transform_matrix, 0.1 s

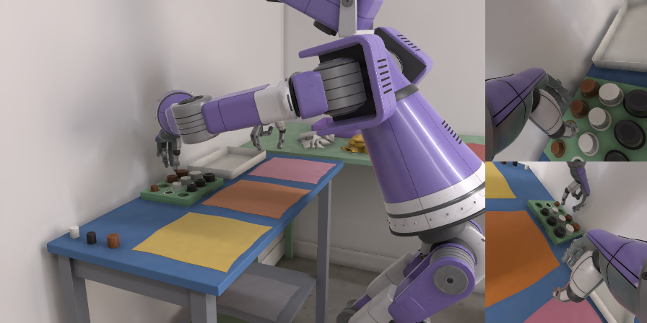R 433 -222 123, 0 0 -100, 84 54 0, 50, tips 15 14 124, 23 79 125, 6 79 125, -10 40 66. L 661 0 87, 1 0 -100, -86 51 0, 42, tips 15 -19 124, 24 -75 126, 6 -75 126, -10 -40 66. Base. Camera -226 1071 484, 49 -83 -27, -86 -50 -2
right matrix: -0.543 0.840 0.005 0.433 0.840 0.543 0.000 -0.222 -0.003 0.004 -1.000 0.123; gripper: 0.050; thumb: 0.015 0.014 0.124; index: 0.023 0.079 0.125; middle: 0.006 0.079 0.125; ring: -0.010 0.040 0.066
left matrix: -0.515 -0.857 0.007 0.661 -0.857 0.515 0.003 0.000 -0.007 -0.005 -1.000 0.087; gripper: 0.042; thumb: 0.015 -0.019 0.124; index: 0.024 -0.075 0.126; middle: 0.006 -0.075 0.126; ring: -0.010 -0.040 0.066
base: 0.000 0.000 0.000

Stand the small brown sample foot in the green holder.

right matrix: -0.544 0.839 0.004 0.433 0.839 0.544 -0.001 -0.222 -0.003 0.003 -1.000 0.123
left matrix: -0.507 -0.862 -0.001 0.648 -0.862 0.507 0.003 0.040 -0.002 0.003 -1.000 0.086; thumb: 0.015 -0.018 0.124; middle: 0.006 -0.074 0.125
